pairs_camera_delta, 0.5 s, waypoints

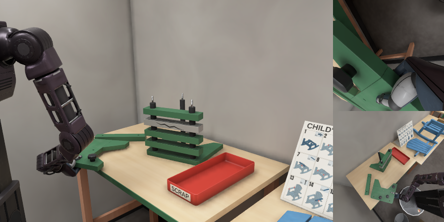R -382 230 1274, 36 -34 87, 7 94 34, 16, tips 13 15 104, 18 43 106, 3 43 106, -11 43 102, -23 42 91. Base. Camera 1290, -4 -97 -26

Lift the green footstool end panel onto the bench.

position x=+1 y=+10 z=+3 rotation rx=+2.3 ry=+0.4 rz=-1.7 grip=-15 thumb thumb_x=+2 thumb_y=+38 thumb_z=-14 index index_x=-3 index_y=-32 index_z=-20 middle middle_x=+3 middle_y=-26 middle_z=-20 ring ring_x=+1 ring_y=-6 ring_z=-3 little little_x=+1 little_y=-1 little_z=+0 | base forward=+0 left=+0 turn_left=+0.0
